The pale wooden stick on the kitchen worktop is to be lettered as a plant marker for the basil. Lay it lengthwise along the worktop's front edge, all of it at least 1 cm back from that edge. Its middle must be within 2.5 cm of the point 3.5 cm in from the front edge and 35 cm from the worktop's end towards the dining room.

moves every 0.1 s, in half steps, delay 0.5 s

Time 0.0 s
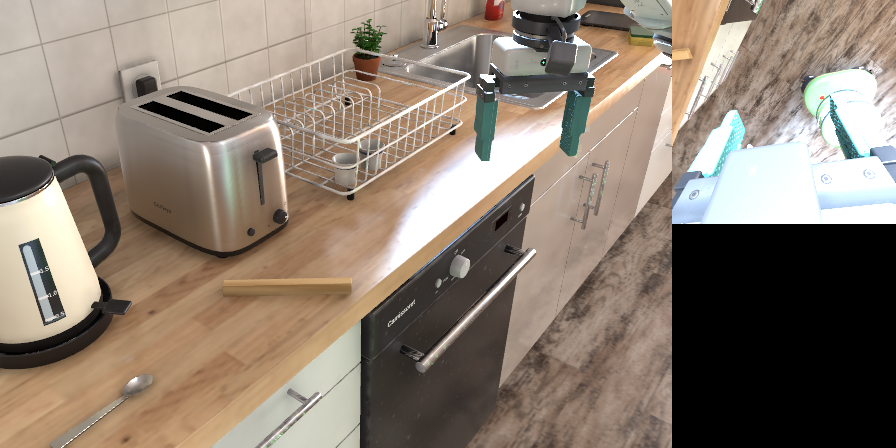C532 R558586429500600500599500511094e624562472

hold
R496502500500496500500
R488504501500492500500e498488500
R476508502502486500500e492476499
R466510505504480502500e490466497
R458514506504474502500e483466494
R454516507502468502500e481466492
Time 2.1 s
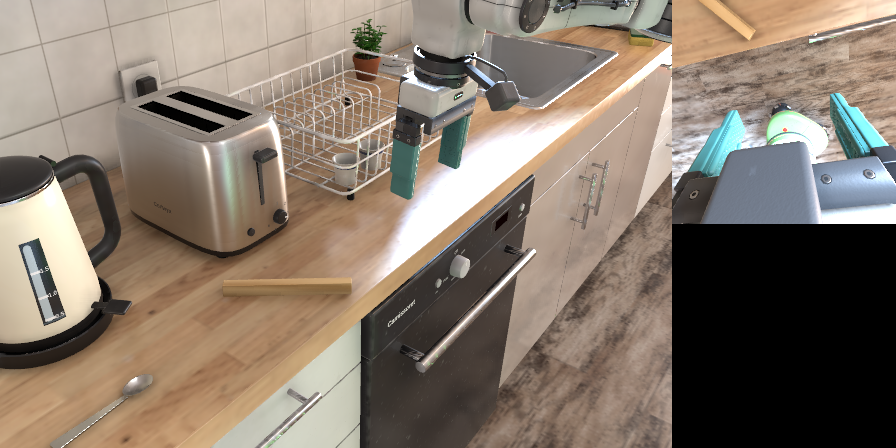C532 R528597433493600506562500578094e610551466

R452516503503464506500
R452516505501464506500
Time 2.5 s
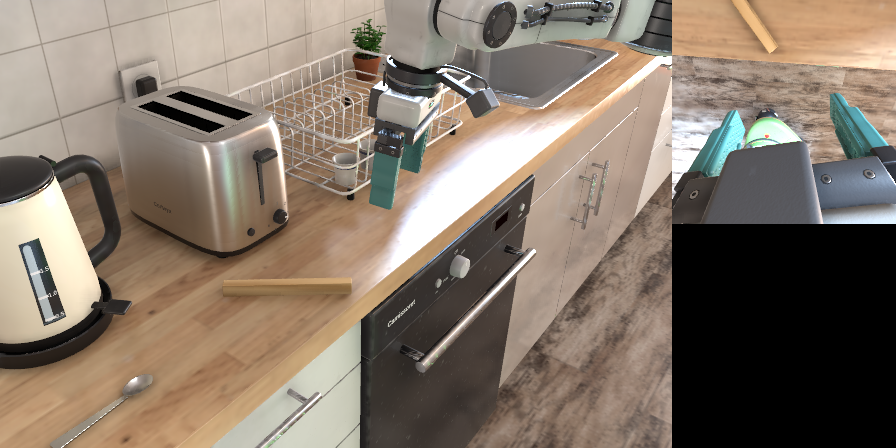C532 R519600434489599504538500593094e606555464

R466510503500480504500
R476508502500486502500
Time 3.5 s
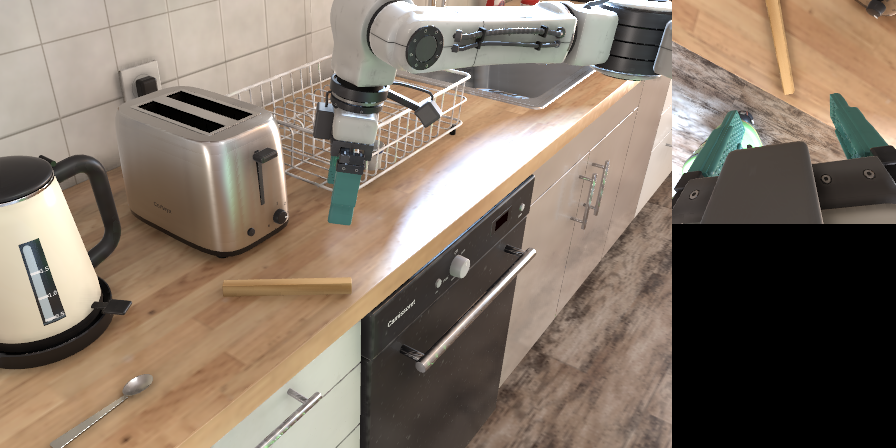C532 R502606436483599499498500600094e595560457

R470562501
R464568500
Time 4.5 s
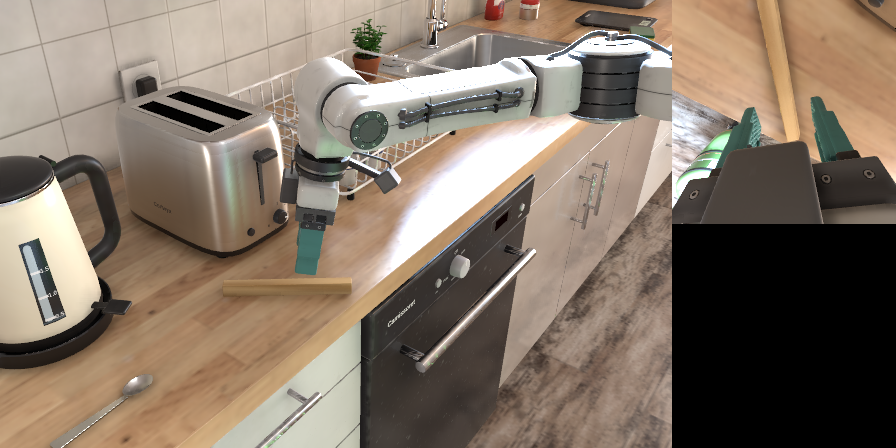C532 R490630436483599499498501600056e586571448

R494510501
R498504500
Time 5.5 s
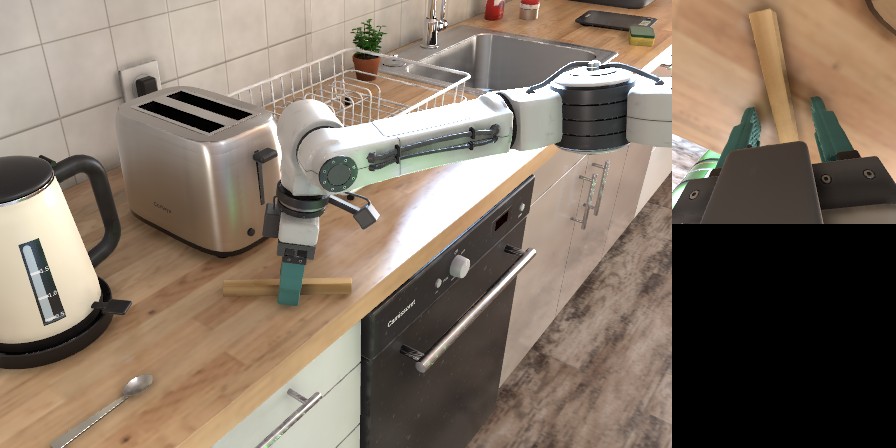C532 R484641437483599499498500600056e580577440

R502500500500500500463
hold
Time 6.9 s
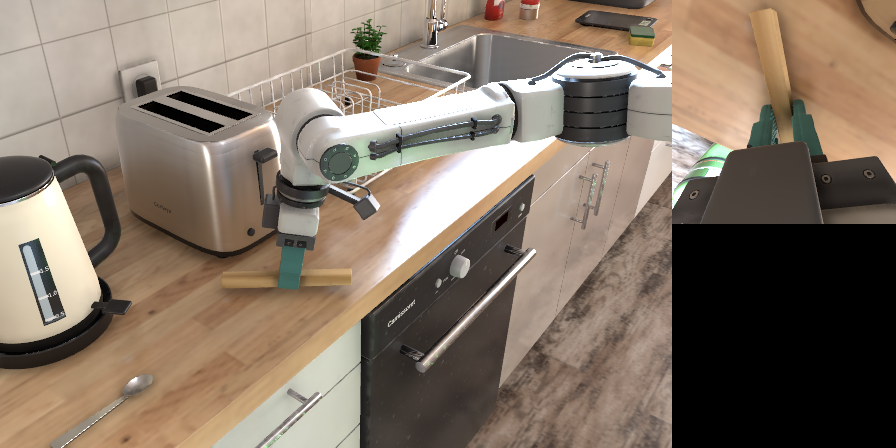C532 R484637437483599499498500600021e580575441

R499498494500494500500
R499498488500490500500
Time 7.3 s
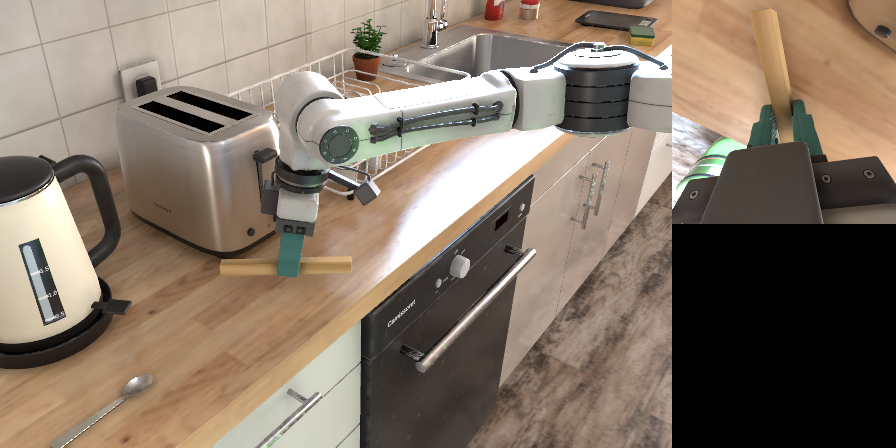C532 R484633437483599499498500600021e580572442

R502500476500474502500
R501498472500468502500
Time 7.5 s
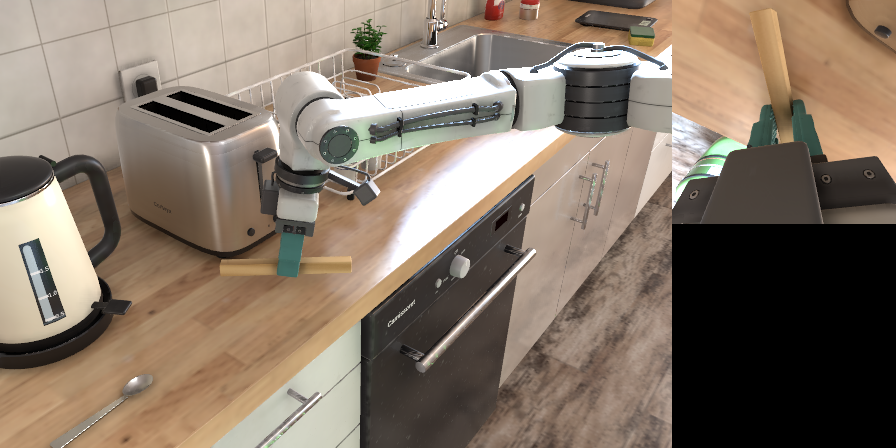C532 R484633437483599499498500600021e580572442

R501498472500464500500
R499500470500464498500e493492491
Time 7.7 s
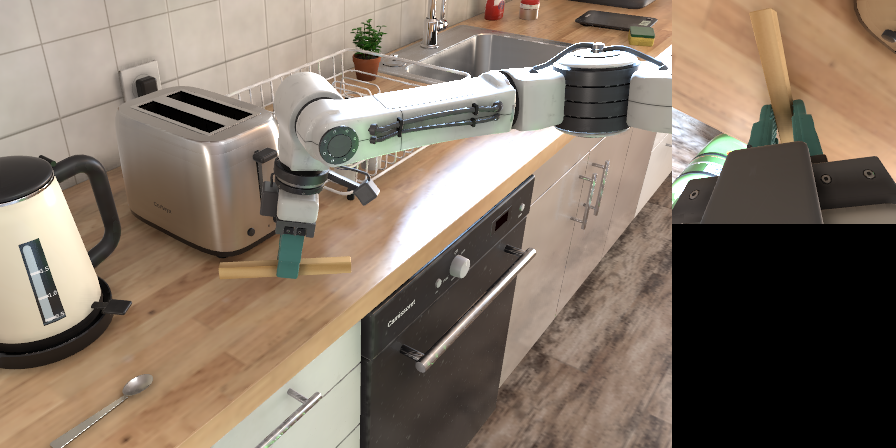C532 R484633435483599498493500600021e580572442

R499500472500464500500
R501500472500464500500
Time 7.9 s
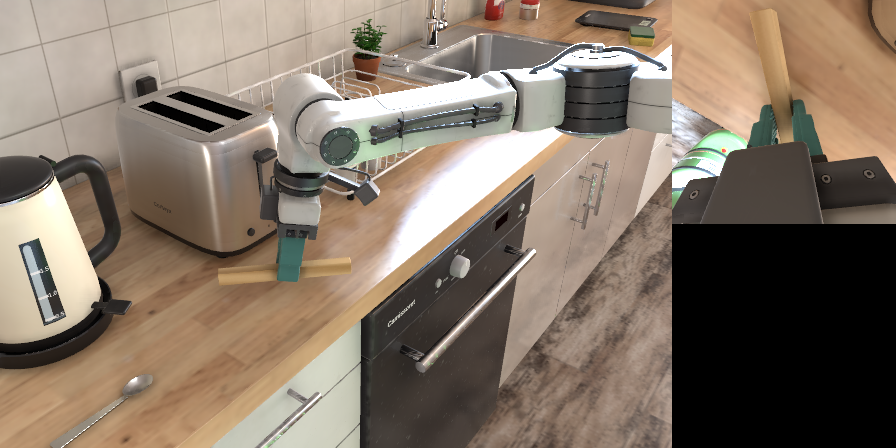C532 R484633433483599497485500599021e580573441

R501502472500464500500
R501506472500466500500
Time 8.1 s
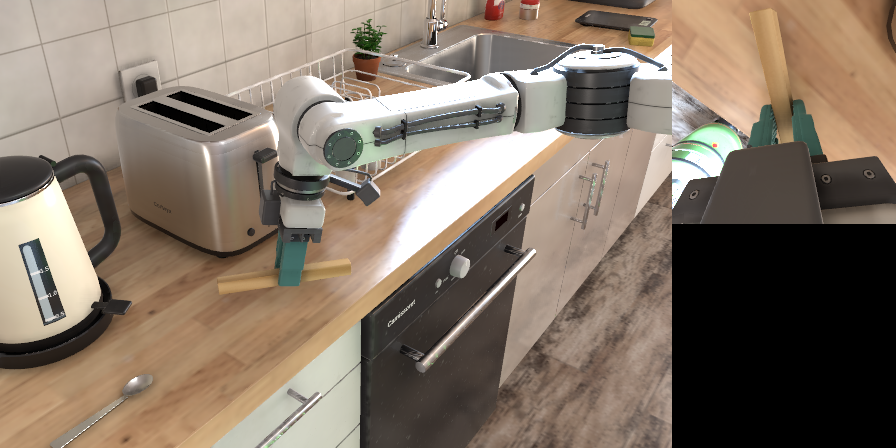C532 R484632430483598495473500596021e580573442

R500510476500466500500
R500514478500466500500
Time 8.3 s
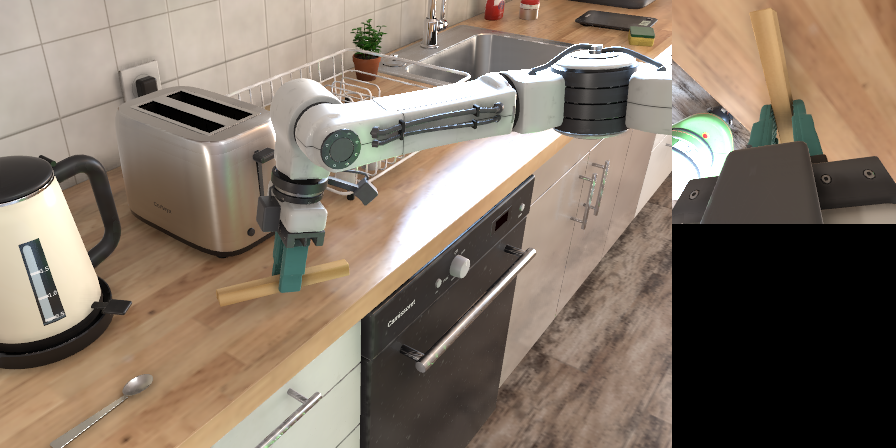C532 R484633427484599493461500592021e579573441

R500516482500470500500
R503518486500476500500
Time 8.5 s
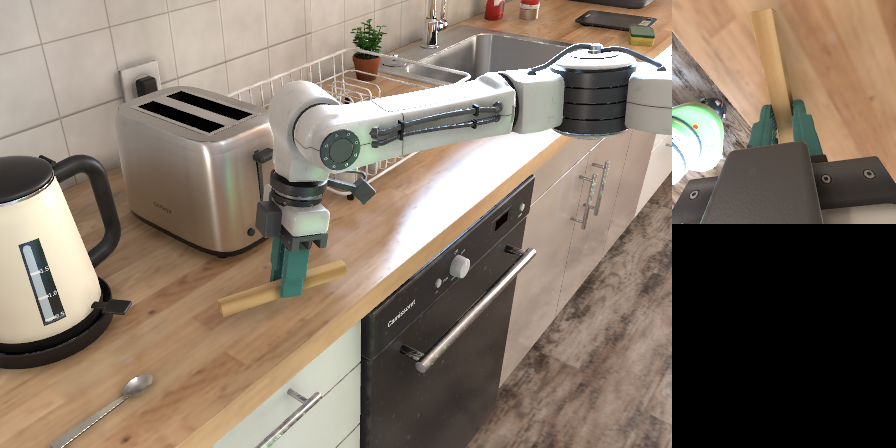C532 R484633424485599491449500586021e579572440

R501520492500482500500e497506492
R502518496500488500500e500502496
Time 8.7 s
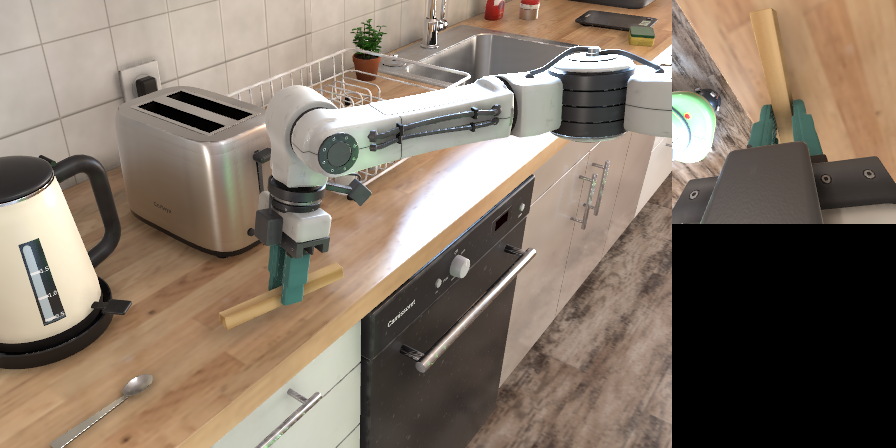C532 R484634421487599489439500579021e578573439

R500518498
R500516498
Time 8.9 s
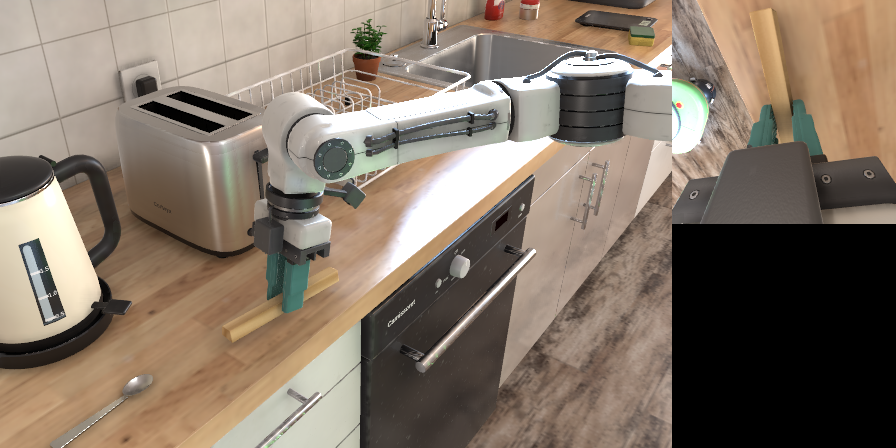C532 R484635419488599488429500571021e577574437

R500510500
hold
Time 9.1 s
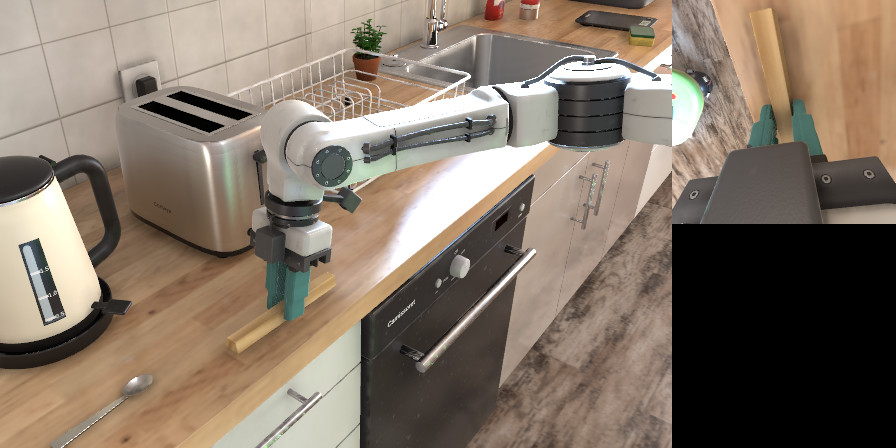C532 R484637418489599487424500565021e576575436

R502500500
hold
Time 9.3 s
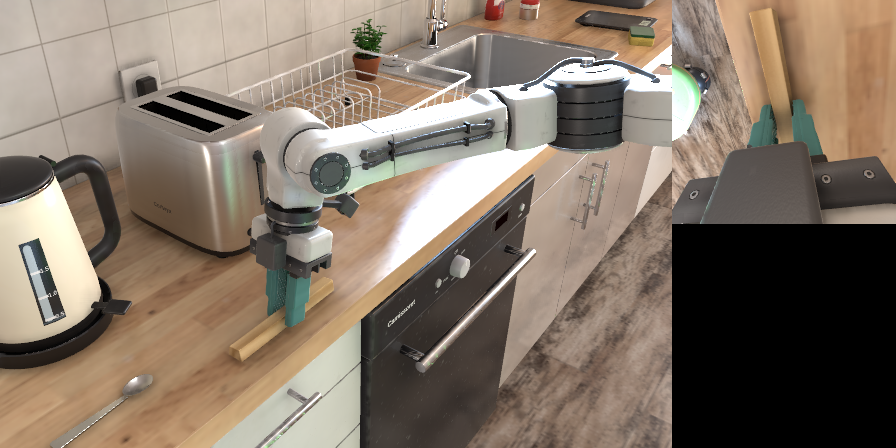C532 R485639418490599486422500562021e576575436

hold
R498500498500500500540
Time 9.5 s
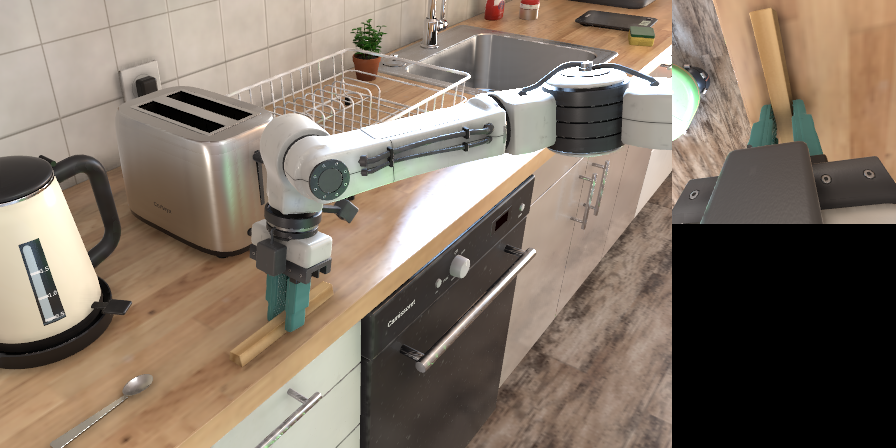C532 R484641417490599486421500562021e576576435

R498500498500500500540
R498498498500500500540
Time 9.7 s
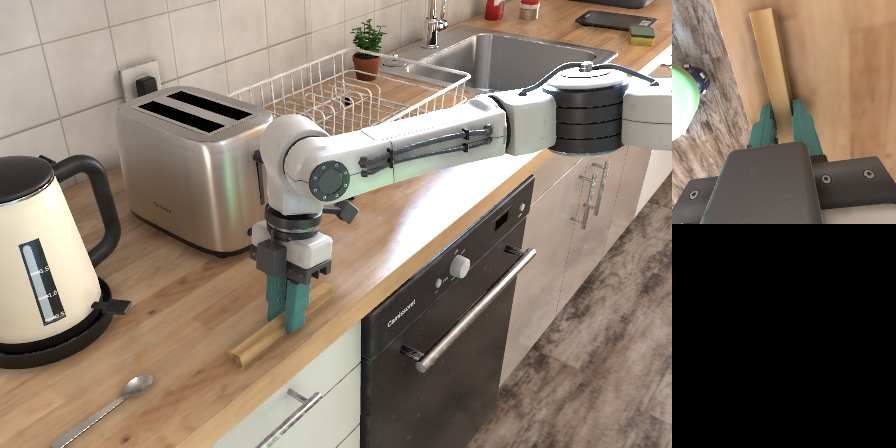C532 R484641418490599486422500562021e576576435

R500498498500500500540
R500496498500500500540
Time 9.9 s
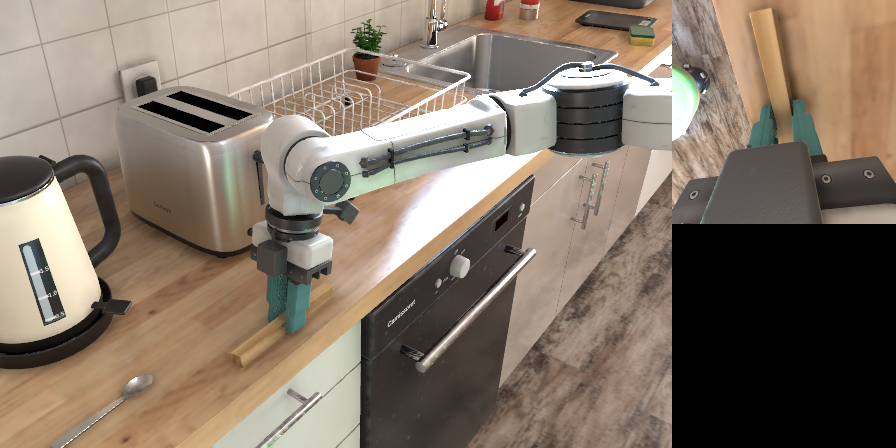C532 R485641417490599486422500562021e576576435

R500494498500500500540
R500484498500500500540
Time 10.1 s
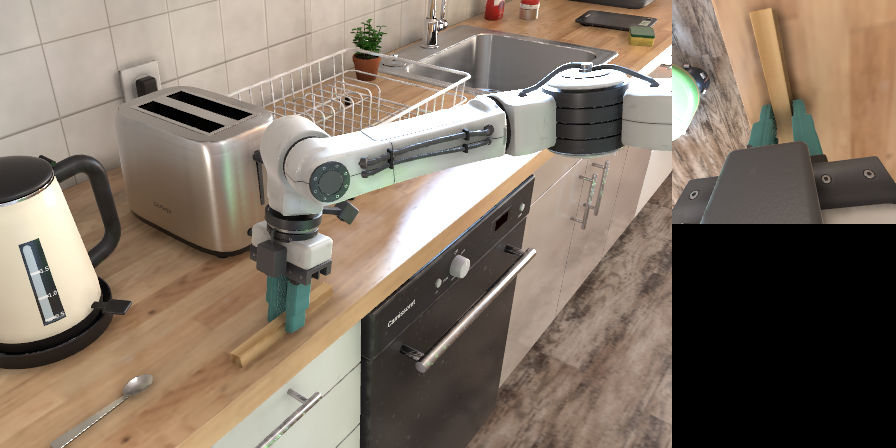C532 R484641417490599486422500562021e576576435

R500470498500500500539
R500448500
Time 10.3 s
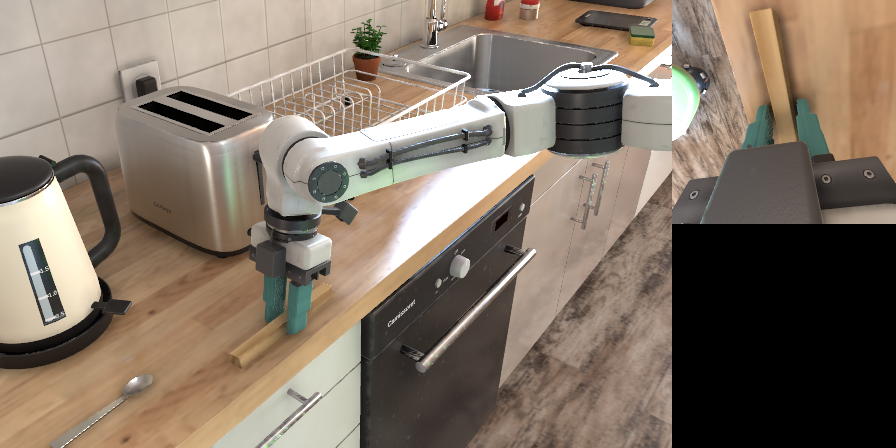C532 R484641417490599486422500562033e576576435

R502430500
R512414499e512454523
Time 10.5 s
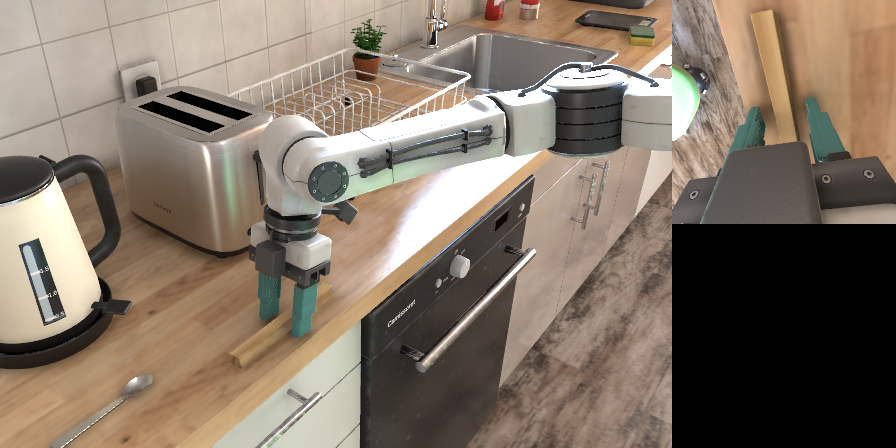C532 R484641417490599486422500562051e576576435

R518406498e515460525
R520412500e514472521
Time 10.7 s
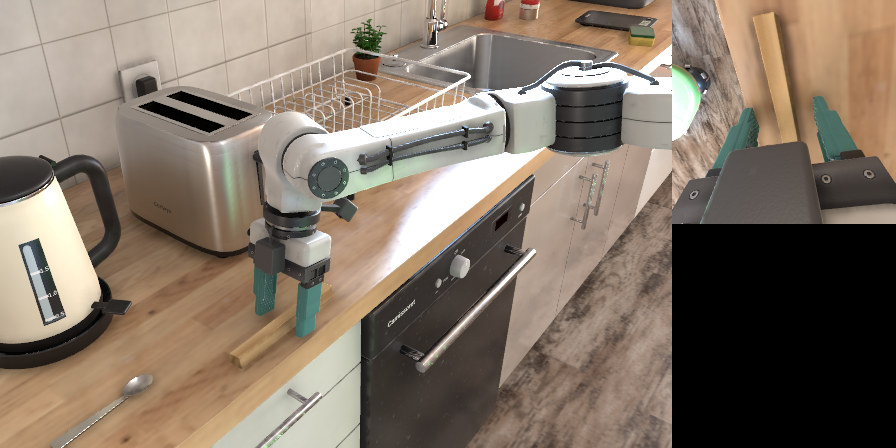C532 R484639417490599486422500562061e576575435

R518428498e512480515
R514446499e507488509
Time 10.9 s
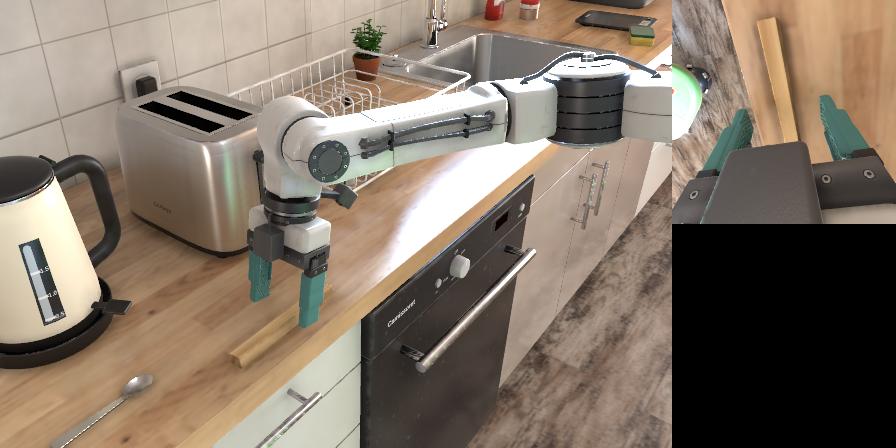C532 R484633417490599486422500562079e576573436

R510464499e507498505
R506482499
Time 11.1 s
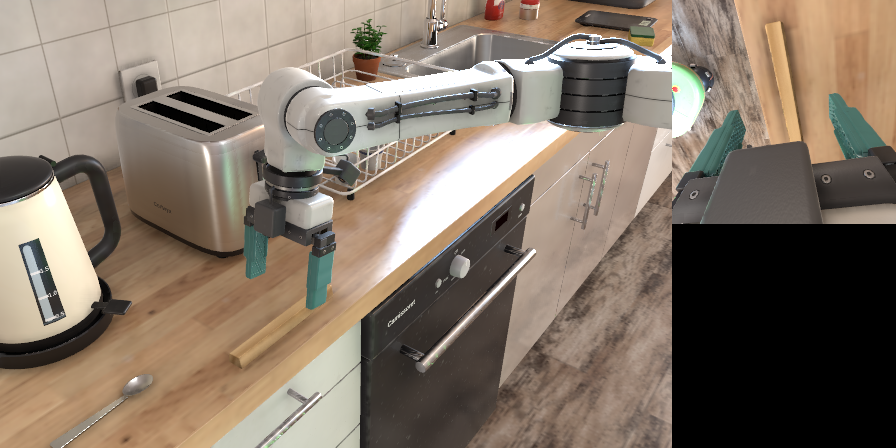C532 R486624417489599487422500562094e576569438

hold
hold
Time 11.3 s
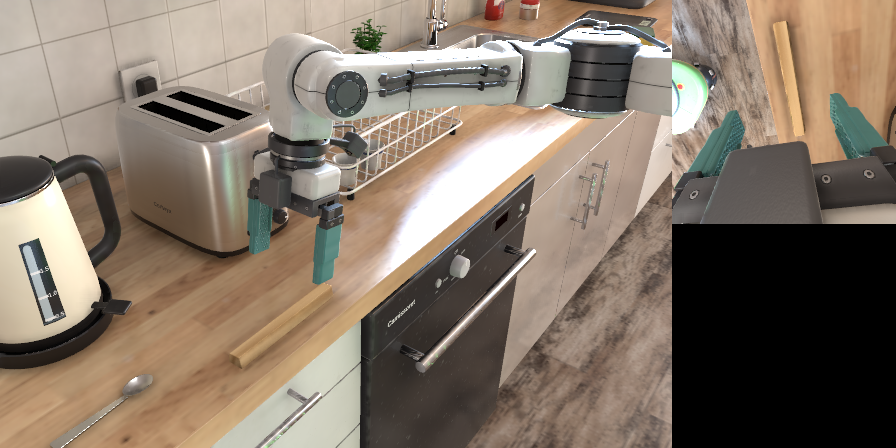C532 R487615417489599487422500562094e578566440

hold
hold
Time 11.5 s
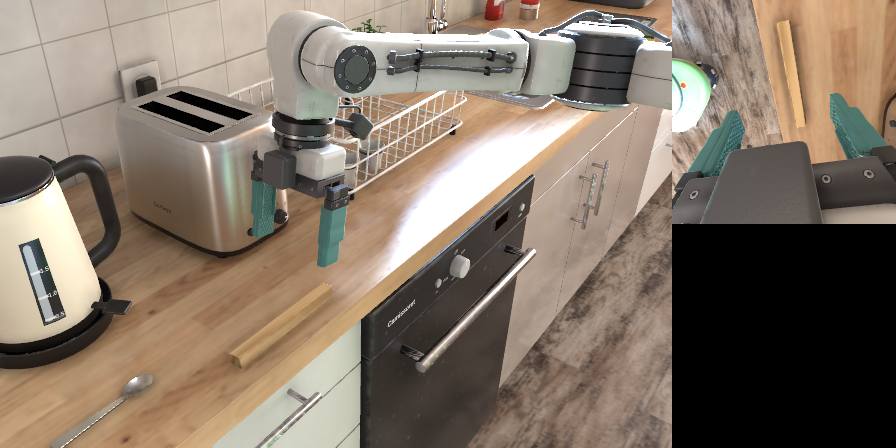C532 R489610416489599487422500562094e579564441

hold
hold
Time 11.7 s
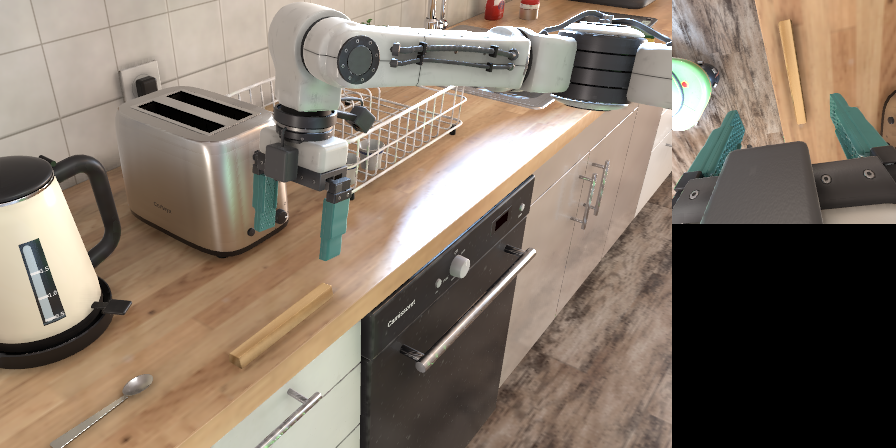C532 R489609417490599486422500562094e579564442

hold
hold
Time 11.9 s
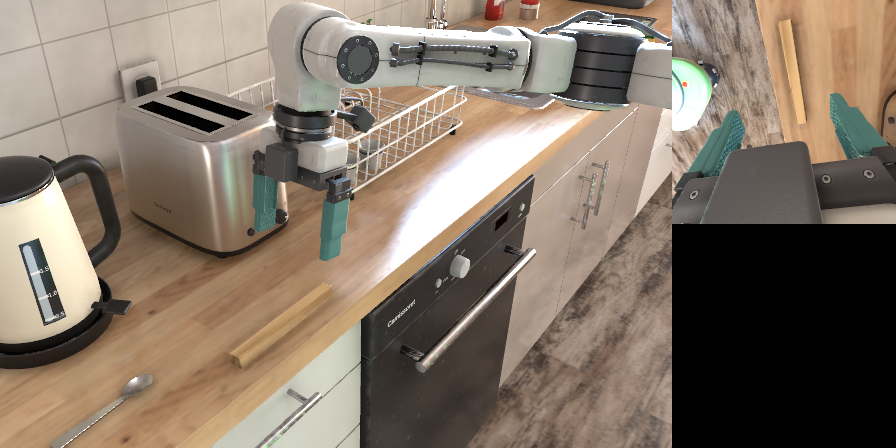C532 R489609416490599486422500562094e579564442

hold
hold
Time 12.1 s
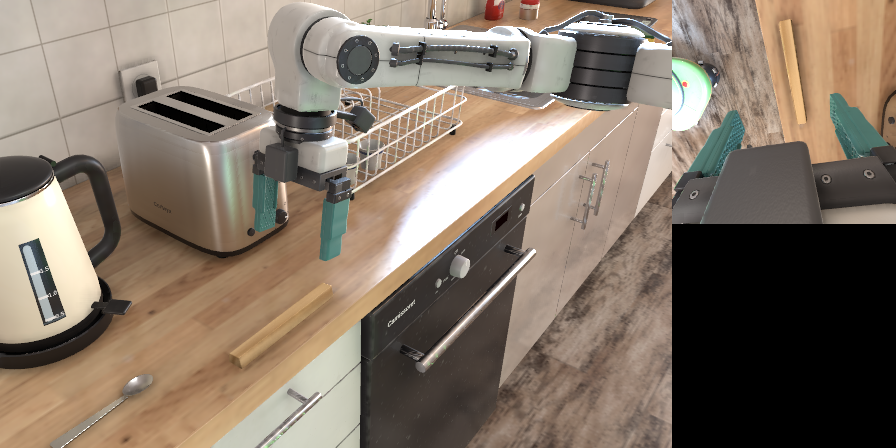C532 R489609416490599486422500562094e579564441

hold
hold
